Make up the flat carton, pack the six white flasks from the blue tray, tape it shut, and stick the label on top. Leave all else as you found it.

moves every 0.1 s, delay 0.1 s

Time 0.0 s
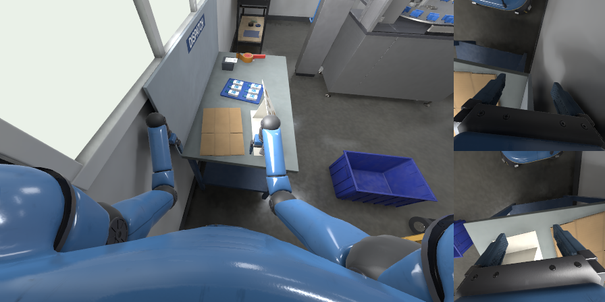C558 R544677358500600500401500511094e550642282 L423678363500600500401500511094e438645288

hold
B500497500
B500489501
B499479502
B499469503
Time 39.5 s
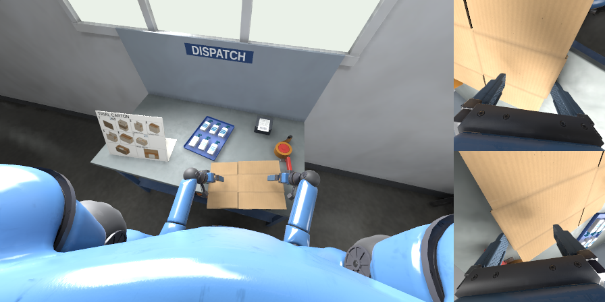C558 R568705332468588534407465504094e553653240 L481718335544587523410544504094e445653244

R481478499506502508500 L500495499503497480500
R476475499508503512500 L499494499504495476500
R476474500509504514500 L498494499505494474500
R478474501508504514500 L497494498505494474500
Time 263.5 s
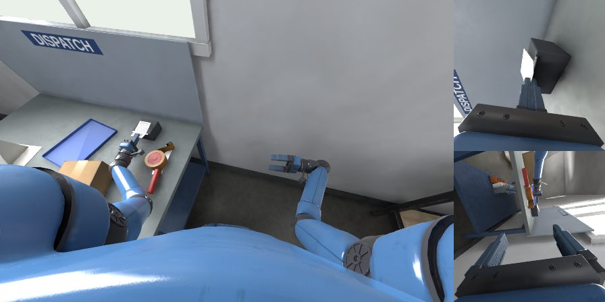C558 R553671341403514519486401503093e568649262 L366677389504513599499599487000e417644279

L492490466
L491489464
L491488463
R498499503498501500460 L495487466
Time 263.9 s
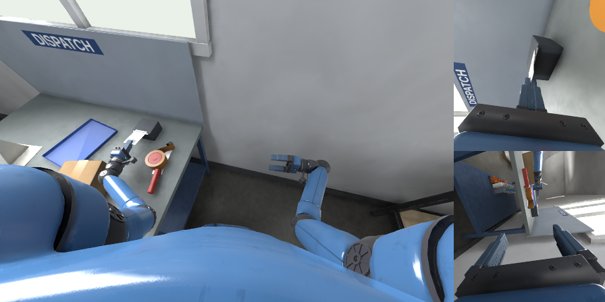C558 R553671341403514519486401503093e568649263 L362673374503514599499599486000e422648270

R488496518489506500460 L514482484501504500500
R478492535480511500460 L536477502502507501500
R474490543476513500500 L547478510502508501500
R474490544475514501460 L549481511501507501500
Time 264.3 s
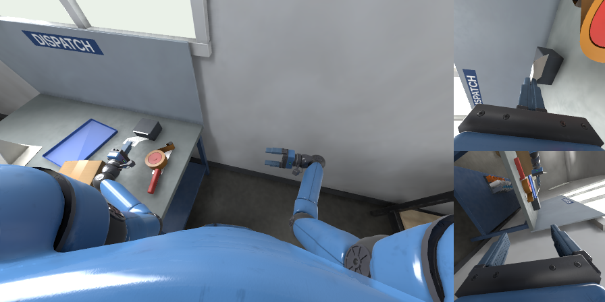C558 R547669351405519526488404525078e567649264 L371665369510513599498599487000e428651264

R474490544474515501460 L550483511499507501500
R474489544474515501460 L551486510497507502500
R473489542475515500460 L550490510496506502500
R473490542475516500461 L551493510495505501500
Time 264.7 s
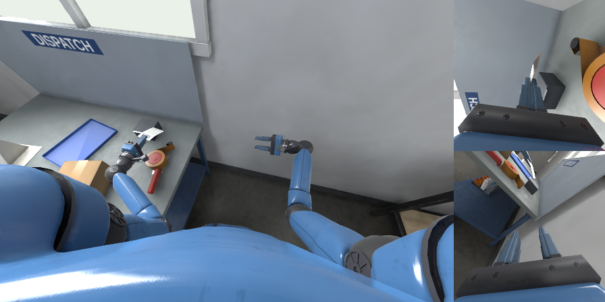C558 R533664373413532537499424565025e563646274 L396658374520517596493598484000e439653259

R473490542475516500500 L551494511494505502500
R473490542475515500500 L551494511494505502500
R473489541475515501500 L551494511494505502500
R473490541475516501500 L551493510494506502500
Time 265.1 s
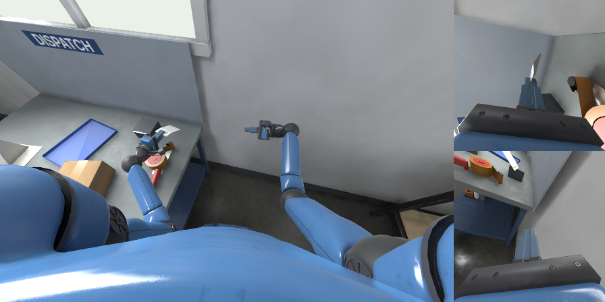C558 R523660389420545540515450585000e560642284 L416656379525526593490597476000e442653257

R473490541475517500500 L551492509494507502500
R473490541475517500500 L551491509494507502500
R473489540475517500500 L551491510494507501500
R474489536476517499500 L551491510494508501500
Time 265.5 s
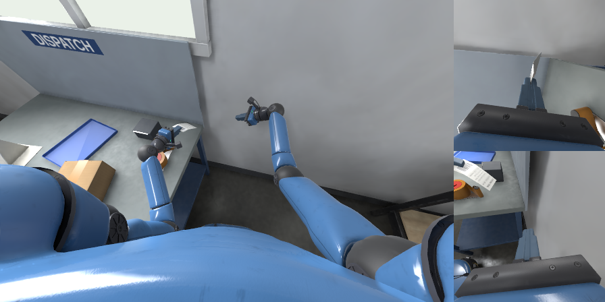C558 R511656406430560539537484592000e554629301 L439652383533535588484594468000e444653258

R484492522485511499500 L551490509495508501500
L551491509495507501500
L552491509494507501500
R501499499 L551491509494506501500
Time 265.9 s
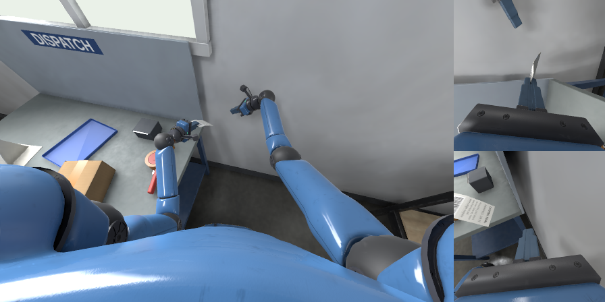C558 R505654414435567536548500588000e549615313 L462648387541543580479590462000e445652265

L550492509495505502500
L547493508496505502500
L529496505497503501500
L509498501
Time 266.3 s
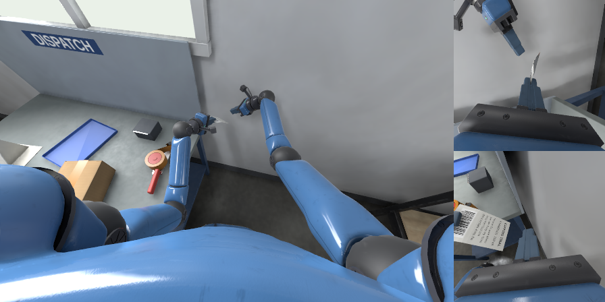C558 R505654414435567536548500588000e549615313 L482645391546550574474587458000e448650275

hold
hold
hold
hold
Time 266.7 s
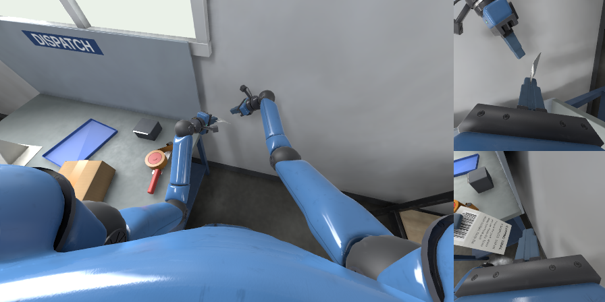C558 R505654414435567536548500588000e549615313 L483645391546550573474586457000e449650277

B498500504
B494501514
B488502529
B481503543
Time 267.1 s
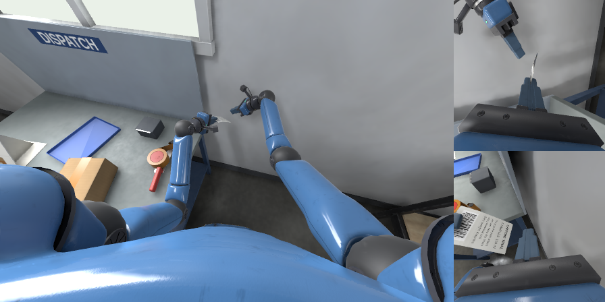C558 R505654414435567536548500588000e549615312 L483645391545551573473586457000e449650277

B476503555
B473504563
B471504568
B469503570
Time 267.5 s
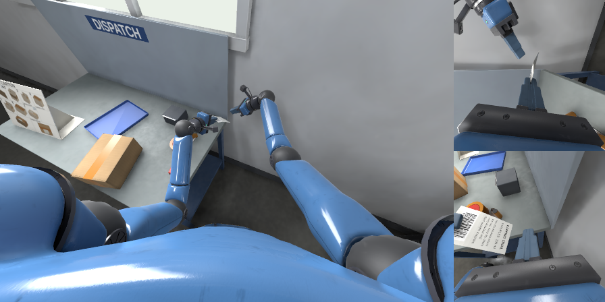C558 R505654414435567536548500588000e552615313 L483645391546550573474586457000e451650279

B471503568
B474503562
B478503553
B482502541
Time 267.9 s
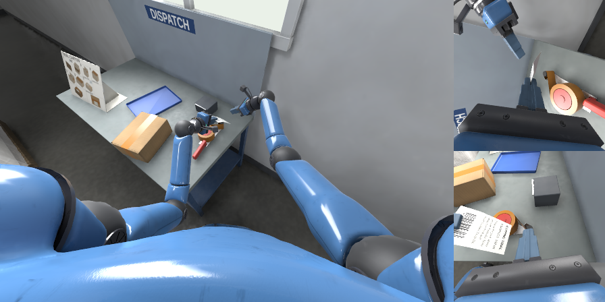C557 R505654414435567536548500588000e551615314 L483645392546550573474587457000e451650279

B488502527
B495501513
B502507510
B509519521
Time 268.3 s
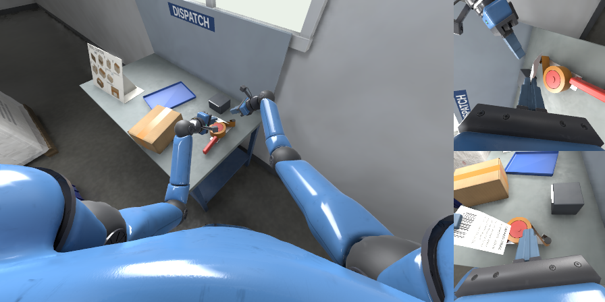C557 R505653414435567536548500588000e548615314 L483645392546550574473587458000e448650277

B513533536
B516544548
B518551556
B519553558
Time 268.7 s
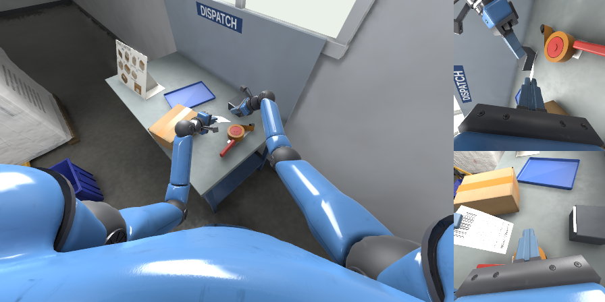C558 R505654414435567536548500588000e553615310 L483645391545550573473586457000e452650275

B518549555
B515541547
B511530534
B506516519
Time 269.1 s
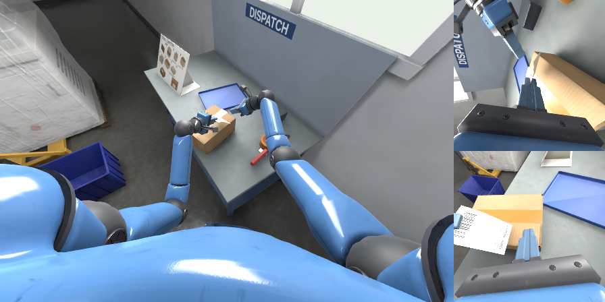C558 R506654414435567536548500588000e553615311 L484645391546550573474586457000e452650275

hold
hold
hold
hold
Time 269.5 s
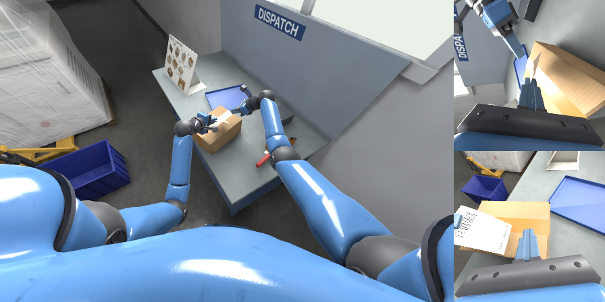C558 R505654414435567536548500588000e548615314 L483645392546550573473586457000e448650277

hold
hold
hold
hold
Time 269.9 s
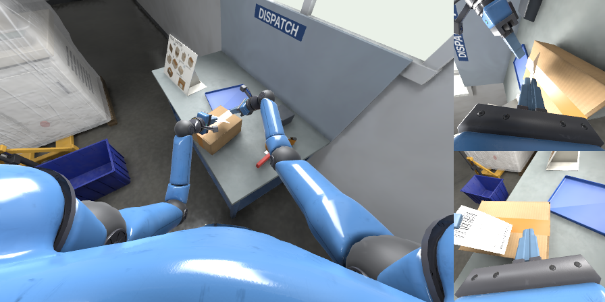C558 R506654414435567536548500588000e549615313 L483645391546550573474586457000e450650276

hold
hold
R495502496 L499514500
R491504492 L498528499
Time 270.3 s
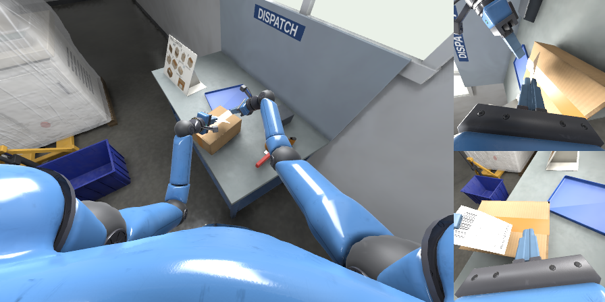C558 R505654414435567536548500588000e548615313 L483645391546550574473587458000e448650276

R489506490 L499530498
R489507489 L500526499
R490513489 L500523500
R492517491 L500520500
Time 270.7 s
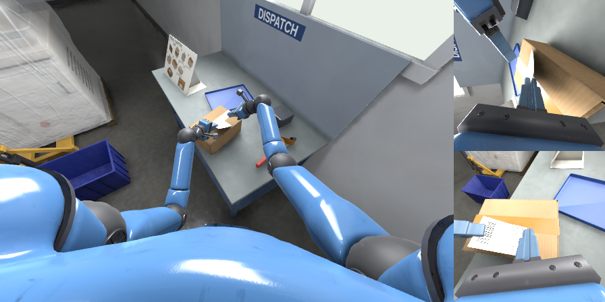C558 R501657409435567536548500588000e547620309 L483658391546550573474587457000e448651272

R494517494 L500514499
R496516496 L500509499
R498513498 L500504500
R500510499 L500501500500500500514
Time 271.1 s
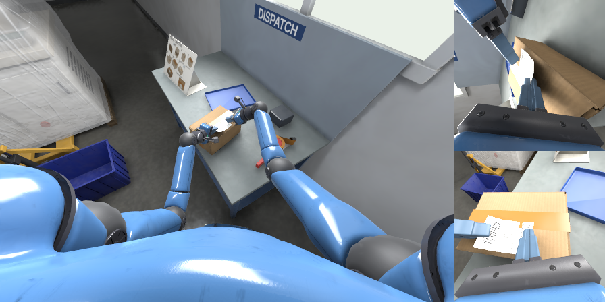C558 R498665407435567536548500588000e546623306 L483664391546550573474587457000e448651270

R500506499
hold
hold
hold
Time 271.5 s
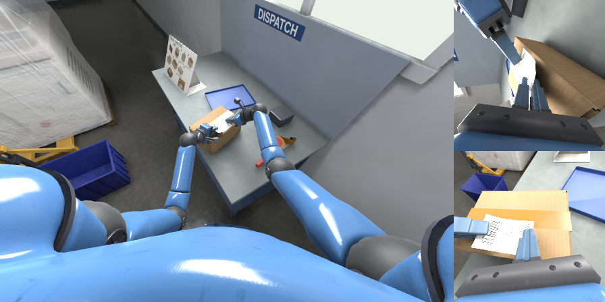C558 R498666407435566536548500588000e546623307 L483664391546550574473587458014e448651270

hold
L499499499
L495497495
L491496491
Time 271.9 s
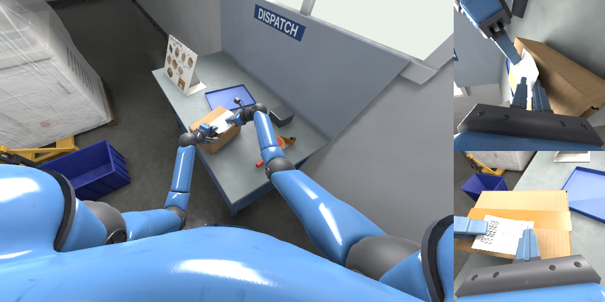C558 R498666407435566536548500588000e546623307 L482664391546550574474587457014e448651270

L489495489
L488494488
R499499498 L488491488
R497495496 L488489489
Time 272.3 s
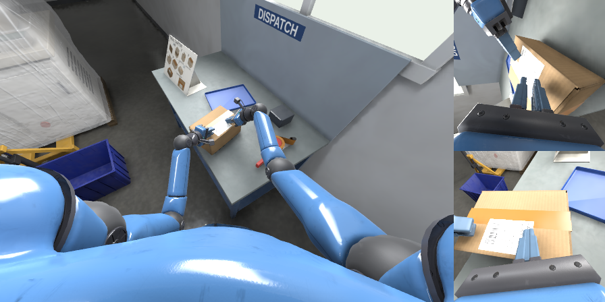C558 R498666407435566536548500588000e546623307 L477661385546550574474587457014e447652266

R490495490 L489488489
R485501485 L490489489
R489505488 L493492492
R495506495
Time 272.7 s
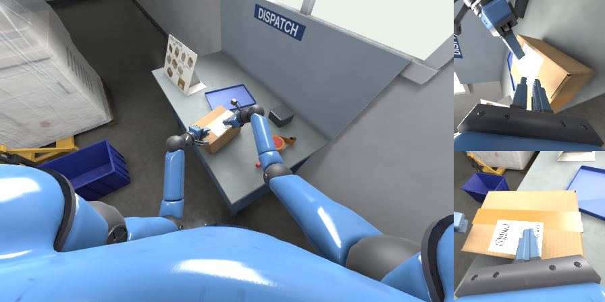C558 R493665402435567536548500588000e544627303 L473656380546550573474587457014e446653262

R499504499
hold
R499499498
R497495495
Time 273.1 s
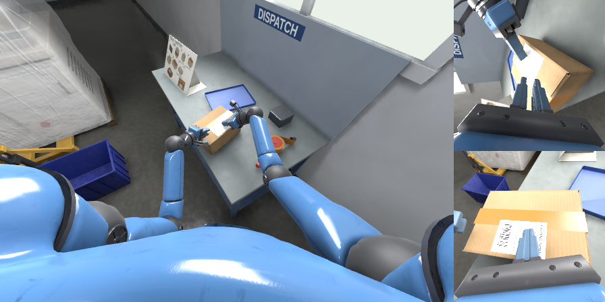C558 R493666402435567536548500588000e543628302 L472656380546550573474587457014e446653262

R490496490
R485500485
R488504488
R495506495
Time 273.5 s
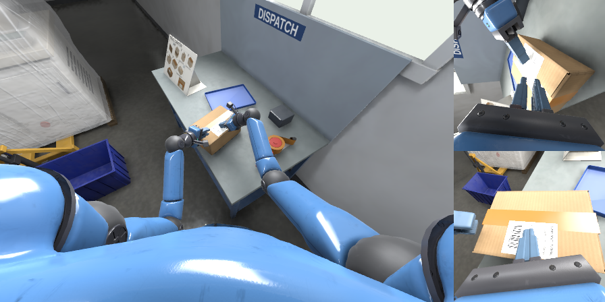C558 R488665397435567536548500588000e542631298 L473656380546550573474587457014e446653262

R499505499
R500504499
R499499498
R496495496
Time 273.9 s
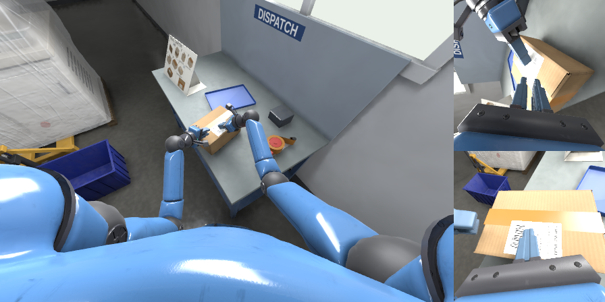C558 R488666396435566536548500587000e542632297 L472656380546550573474587457014e446653262

R490496490
R486501484
R489504488
R495506495
